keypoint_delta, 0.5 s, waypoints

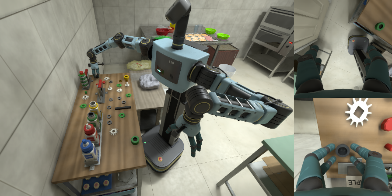R -464 733 1141, 0 100 0, 23 0 -97, 35, tips 19 -26 131, 19 26 131, -19 26 131, -19 -26 131. L 169 488 300, 0 100 0, -65 0 76, 112, tips 19 66 131, 19 -66 131, -19 -66 131, -19 66 131. Base. Camera 1628, 3 66 75, 100 -5 0

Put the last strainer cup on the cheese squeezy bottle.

R500511500502500493498500508t500502500i500498500m500498500r500503500 L500500500 B500500500
